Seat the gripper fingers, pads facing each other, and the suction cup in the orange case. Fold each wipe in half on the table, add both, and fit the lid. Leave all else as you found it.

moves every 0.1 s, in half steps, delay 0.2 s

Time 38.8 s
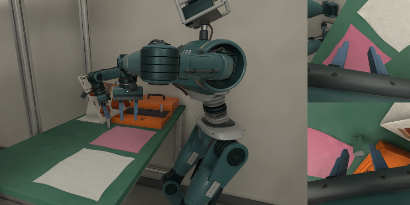C514 R438586504521597508465500594044e471525560 L475564432500600500401500488042e503507363

R502508501
hold
R500500500500500500460
R500500500500500500460
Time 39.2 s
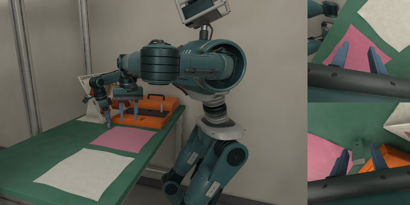C514 R439592505521597508465500594044e472528560 L475564432500600500401500488042e503507363

R500500500500500500460
hold
hold
hold
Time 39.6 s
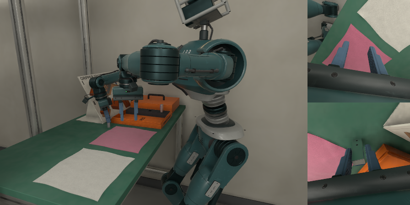C514 R439592505521597508465500594024e472528560 L475564432500600500401500488042e503507363

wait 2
R502466501500506500500
R505432504500512500500
R522420520500520500500
R544428537501524498500
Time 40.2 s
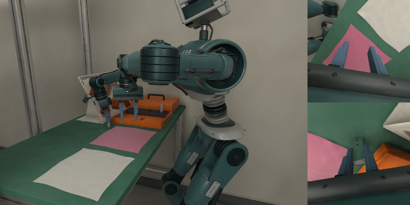C514 R439589505521597508466500594021e472527561 L475564432500600500401500488042e503507363

R559454556501526498500e538474578
R572482567501526498500e553486588
R579496572499524497500e564496588
R581500571501522498500e572496585
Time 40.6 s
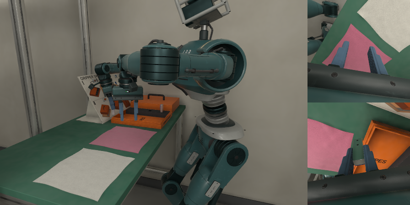C514 R447575512522598504483500598021e477521572 L475564432500600500401500488042e503507363

R581502571501524498500e578492579
R579502572501524498500
R579504572501522498500
R580504570501522498500
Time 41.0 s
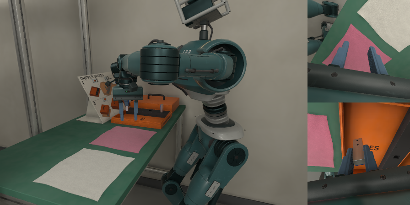C514 R465574527522597500501500600021e492519591 L475564432500600500401500488042e503507362

R580502570501522498500
R577500572500522500500
R571500565500522500500
R563502557501518498500
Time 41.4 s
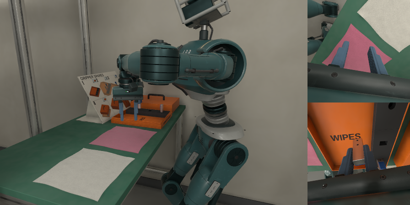C514 R482575543523597496518500598021e515515605 L475564432500600500401500488042e503507362

R545502539501512498500
R524500520500506500500
R508500507
R501500503
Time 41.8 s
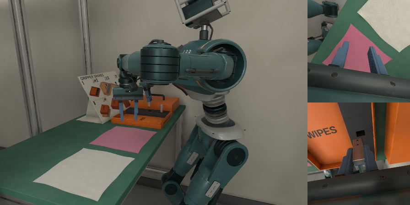C514 R495575555522597493531500595021e537509610 L476564432500600500401500488042e503507362

R499500502501500498500
hold
hold
R496518500499502502500
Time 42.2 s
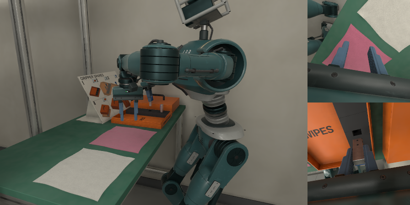C514 R497575556522597493532500595021e539508610 L475564432500600500401500488042e503507363

R493536501
R495534502
R497526501502500501500
R500522500
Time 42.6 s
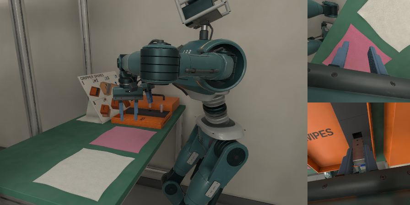C514 R496579556522597493532500595021e538509610 L476564432500600500401500488042e503507363

R500520500
R500524500
R500526500
R498516499
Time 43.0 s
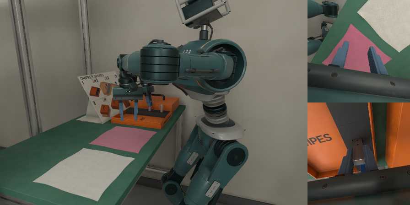C514 R496584556521597493532499595021e536509609 L475564432500600500401500488042e503507363

hold
R500502500
hold
R500502500500500500515
hold
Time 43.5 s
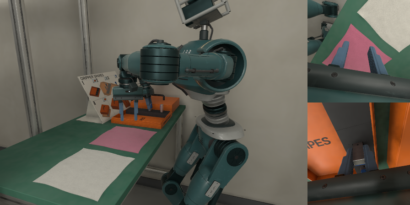C514 R495587556521597493532499595021e535510609 L476564432500600500401500488042e503507363

hold
hold
hold
hold
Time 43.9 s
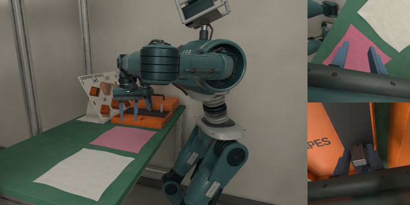C514 R495588556521597493532499595036e535510609 L475564432500600500401500488042e503507363

R493468506499502502500
R485438516500502504526
R475432542504506510500
R468444569507510516500e556486501
R466458590507514520500e567492499
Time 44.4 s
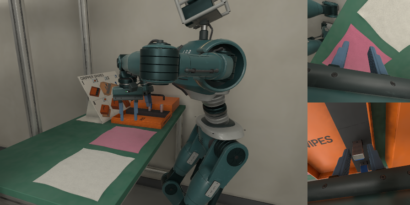C514 R494581558520598493533500594040e538508610 L475564432500600500401500488042e503507363

R470472598508516523500e565490494
R468478601510516523500
R466480603511514522500
R461482603510514523500
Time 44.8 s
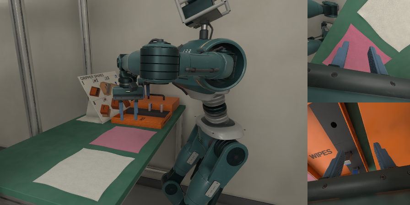C514 R487571575505600497542500591062e551506609 L475564432500600500401500488042e503507363

R461490603510516523500
R459494602510516523500e519502497
R456500599512516524500e509510499
R454504600515516523500
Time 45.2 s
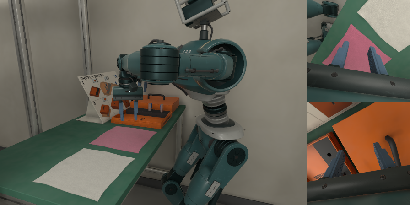C514 R479568598489599505552502585062e559504608 L476564432500600500401500488042e503507363

R449510600515516521500
R447516595515516521500
R446520593515516521500
R447522589513516520500
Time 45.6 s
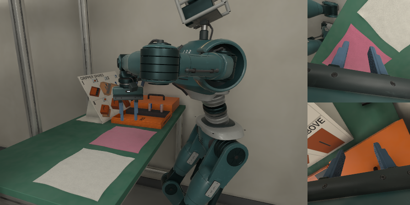C514 R470569620474595517561503579062e558505608 L476564432500600500401500488042e503507363

R450522581512514518500
R464518559509510514500
R478512534507506509500
R488506515
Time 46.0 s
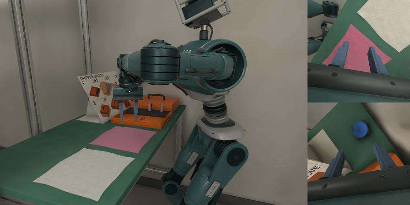C514 R459573640463588529569505572062e551507609 L475564432500600500401500488042e503507363

hold
hold
hold
hold
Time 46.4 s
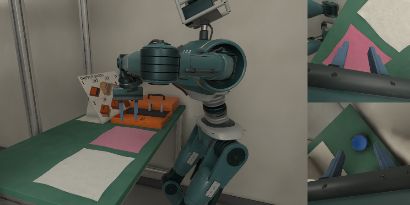C514 R456575645461586533571506570062e548507609 L475564432500600500401500488042e503507363

R493518508502500505500
R485536516503502508500
R483544517
R481540516
R483534515
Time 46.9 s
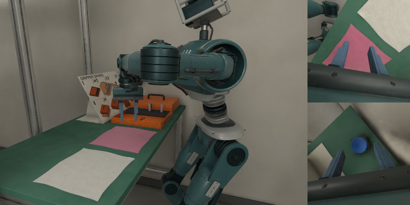C514 R454579646458584534571507570062e546508610 L476564432500600500401500488042e503507363

R487526510
R493516506
hold
hold
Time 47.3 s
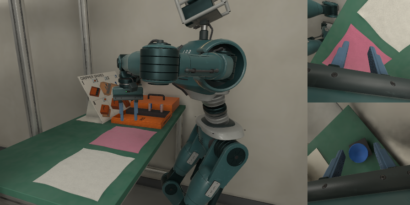C514 R451586649458584535571507570062e540510610 L475564432500600500401500488042e503507363

R500500500500500500468
R500500500
hold
hold
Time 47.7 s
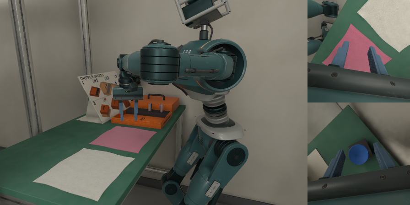C514 R450587649458584535571507570059e539510610 L476564432500600500401500488042e503507363

hold
hold
hold
hold
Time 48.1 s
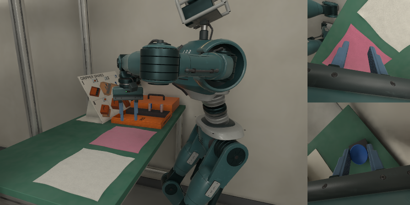C514 R450587649458584535571507570034e539510610 L475564432500600500401500488042e503507363

R505474498501498498500
R511444494498496495500
R513420488493494484500e521500502
R517410479488488476500
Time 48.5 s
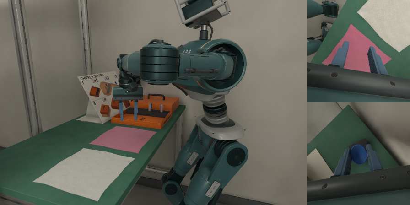C514 R451585649458584535571506570032e540509610 L475564432500600500401500488042e503507363

R516424465490480477500
R519448454492476482500
R517468442496472490500
R516484433500466496500
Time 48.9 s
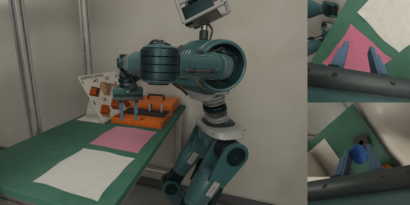C514 R454568645468591526565501576032e544509610 L475564432500600500401500488042e503507363

R515494424500462500500
R517500420500462500500
R517502419500464500500
R517502419500464500500e529504497
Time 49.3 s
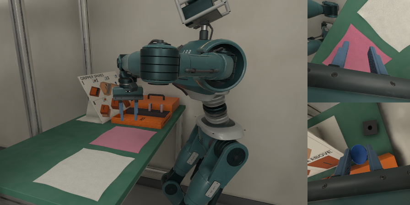C514 R458563630467593517545500589032e550508609 L475564432500600500401500488042e503507363

R517504420500462500500
R517504420500462500500
R521504420500464500500
R521504416500464500500
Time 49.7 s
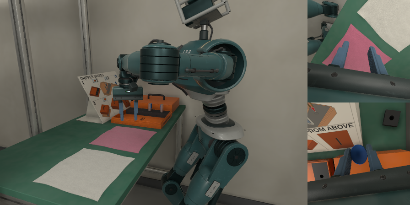C514 R461563613463593507518500598032e556508608 L475564432500600500401500488042e503507363

R523508410500464500500
R524510406498464499500e507506499
R526512407498462499500
R526512409500462500500
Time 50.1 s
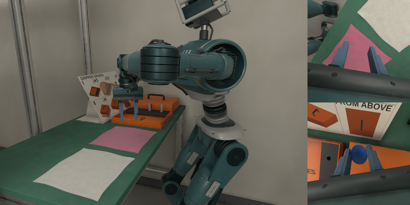C514 R466565594463593497491499600032e560507608 L476564432500600500401500488042e503507363

R518520412501462498500
R508524419500464500500
R501526434498470499500
R497522454498478499500
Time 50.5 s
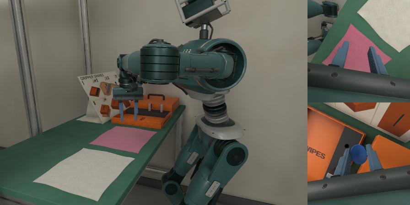C514 R470568574466593487463499593032e559507608 L476564432500600500401500488042e503506363

R497514475500488500500
R499504493
hold
hold
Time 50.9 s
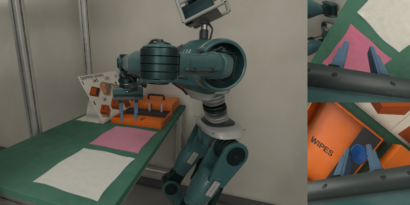C514 R470572564469593481448500585032e553507609 L475564432500600500401500488042e503506363

hold
R498516499
R499534497
R499534497e490508503
R500522500
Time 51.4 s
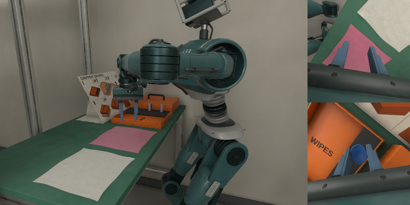C514 R470574564468593481448500585032e552507609 L476564432500600500401500488042e503506363

R499516502
R500516500
R500510500
hold
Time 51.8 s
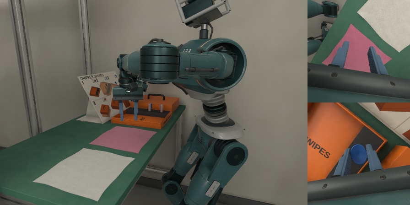C514 R470579563468593481448500585032e551508609 L475564432500600500401500488042e503506363

hold
hold
R500506500
R500514500
R500516500
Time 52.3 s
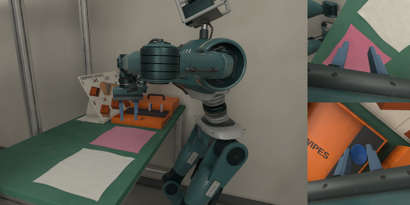C514 R470581563468593481448500585032e550508609 L475564432500600500401500488042e503506363

R500514500
hold
hold
hold
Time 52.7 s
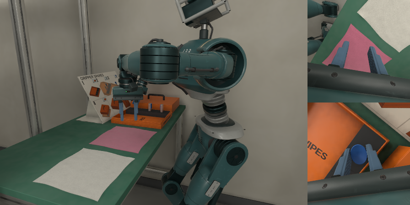C514 R470584563469593481448500585032e549508609 L475564432500600500401500488042e503506363

R500500500500500500520
hold
hold
hold
hold
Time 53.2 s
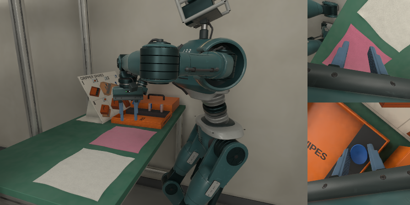C514 R470584563468593481448500585042e549508609 L475564432500600500401500488042e503506363

hold
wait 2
R504468500500498500500 L498512506
R509440495501494498500 L494524509
R508446475503486497500 L494528510500502500500
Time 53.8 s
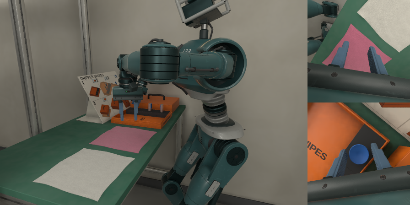C514 R470583563469593481448500585052e549508609 L475564432500600500401500488042e503506363

R503468456508476497500 L493528512
R499490437511470494500 L495528513500502500500
R498506424511466494500 L496526511
R497514417511464494500 L495528513500502500500
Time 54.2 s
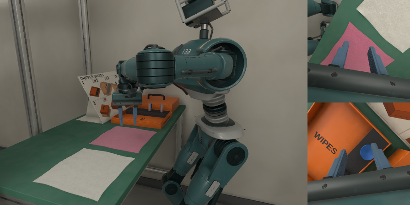C514 R471573557473594481437498578052e548508609 L474570435500600500401500489042e501509365

R494516418511466494490 L493528512
R494516418510466496500 L494526510
R496516419510464496500 L494528510500502500500
R496514419513464494500 L496528511
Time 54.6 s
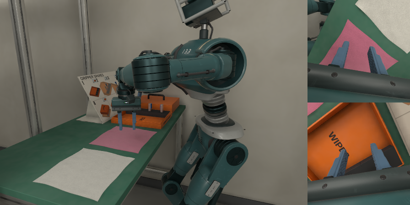C514 R470576539483597483419496558045e528511608 L473576437500600500401500490042e498512367

R496514419513464494500 L495526513
R494514418510464496500 L494524510
R496516419511464494500 L496522509502502501500
R495516421511466494500e411514421 L498514506
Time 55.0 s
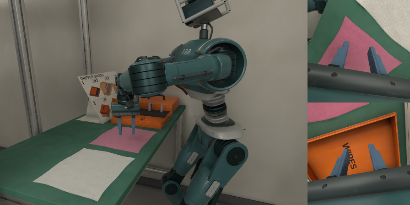C514 R469579521490599488406495534042e504517599 L472582440500600500400500491042e496515370

R495514421510466496500e419508416 L499506502500500500500
R494512422510466496500e429506414 Le497492503
R495512425510468496500
R496510445508476497500
